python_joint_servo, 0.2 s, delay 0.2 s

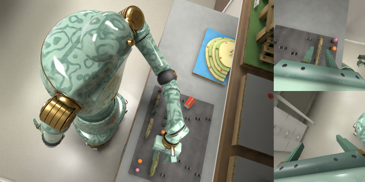R joints -1 20 -97 27 -83 50 25, -215 -260 489, -81 25 -53, 53 71 -47, 110. L joints 64 -8 -53 81 83 -105 22, 493 -159 954, 11 -50 -86, -98 -22 0, 38. Torso joints 302. Base. Camera 332 -308 1945, -8 35 -93, 86 50 11
right.servo_j([-0.026, 0.345, -1.694, 0.475, -1.446, 0.875, 0.432])
right.gripper.move(0.110)
left.servo_j([1.118, -0.133, -0.927, 1.407, 1.450, -1.834, 0.379])
left.gripper.move(0.038)
torso.move(0.302)
base.move(0.000, 0.000, 0.000)

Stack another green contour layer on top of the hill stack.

right.servo_j([-0.026, 0.345, -1.694, 0.476, -1.447, 0.875, 0.433])
left.servo_j([1.074, -0.139, -0.948, 1.378, 1.388, -1.769, 0.325])
left.gripper.move(0.024)
